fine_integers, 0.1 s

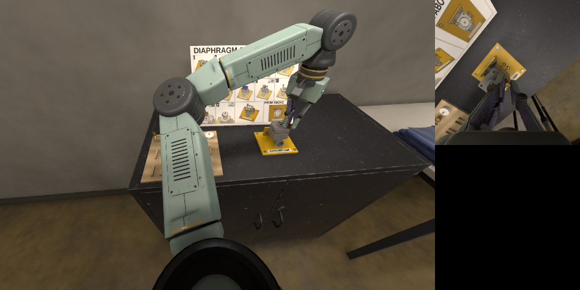R 651 -248 110, 0 0 -100, -68 -73 0, 10. Camera 237 -1 422, 71 -1 -71, -2 -100 0
65103,-24823,11010,-29194,11523,-3,1019

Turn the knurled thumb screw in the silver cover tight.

65100,-24823,11006,-28379,13406,-7,40
